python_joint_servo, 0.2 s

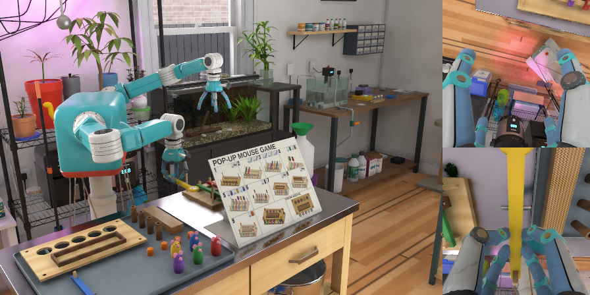R joints 46 88 -38 127 -84 91 62, 342 -371 1054, 0 1 -100, -98 19 0, 20, tips 0 -18 123, 16 0 122, 0 16 123, -18 0 122. L joints 107 29 -71 53 -77 105 -42, 542 94 1226, 0 0 -100, 0 -100 0, 126, tips 0 73 123, 73 0 123, 0 -73 123, -73 0 123. Torso joints 511. Base. Camera 351 -1855 1625, 11 95 -29, 99 -12 -2
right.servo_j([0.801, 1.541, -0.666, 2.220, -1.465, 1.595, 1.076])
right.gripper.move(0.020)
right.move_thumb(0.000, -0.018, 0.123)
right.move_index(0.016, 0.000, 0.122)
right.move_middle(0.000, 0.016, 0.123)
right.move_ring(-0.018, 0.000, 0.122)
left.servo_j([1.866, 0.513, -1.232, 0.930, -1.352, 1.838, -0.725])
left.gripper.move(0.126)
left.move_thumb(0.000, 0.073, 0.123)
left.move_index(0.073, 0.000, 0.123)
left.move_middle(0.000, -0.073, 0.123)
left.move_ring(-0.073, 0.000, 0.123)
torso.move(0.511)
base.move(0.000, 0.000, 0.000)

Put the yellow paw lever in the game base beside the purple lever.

right.servo_j([0.930, 1.333, -0.734, 2.096, -1.536, 1.700, 1.135])
right.gripper.move(0.005)
right.move_thumb(0.000, -0.006, 0.117)
right.move_index(-0.003, 0.001, 0.111)
right.move_middle(-0.002, -0.004, 0.112)
right.move_ring(-0.001, 0.001, 0.114)
